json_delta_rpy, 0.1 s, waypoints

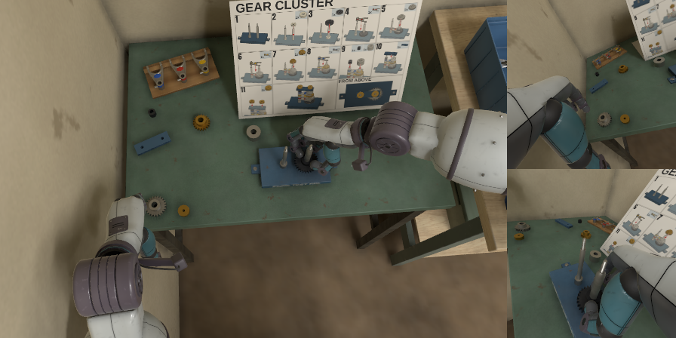R 679 -54 887, -18 30 -94, 85 52 0, 12, tips 25 35 133, 26 78 136, 9 56 79. L 582 324 998, 0 -6 -100, -100 -8 1, 68, tips 22 5 153, 22 -113 155, 9 -54 93. Camera 369 153 1849, 32 -8 -95, -26 -97 -1

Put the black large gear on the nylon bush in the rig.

{"right": {"position": {"x": -0.4, "y": 0.2, "z": 18.7}, "rotation": {"roll": 0.0, "pitch": 0.1, "yaw": 0.0}, "grip": 0.14, "thumb": {"thumb_x": -0.1, "thumb_y": -4.3, "thumb_z": 0.5}, "index": {"index_x": -0.5, "index_y": 4.4, "index_z": -0.5}, "middle": {"middle_x": 0.0, "middle_y": 0.1, "middle_z": 0.0}}, "left": {"position": {"x": 57.3, "y": -50.4, "z": 18.4}, "rotation": {"roll": -1.2, "pitch": -0.5, "yaw": 2.3}, "grip": 0.41, "thumb": {"thumb_x": 0.0, "thumb_y": -14.3, "thumb_z": -0.1}, "index": {"index_x": 0.5, "index_y": 14.1, "index_z": -8.0}, "middle": {"middle_x": 0.4, "middle_y": 0.0, "middle_z": -0.2}}}
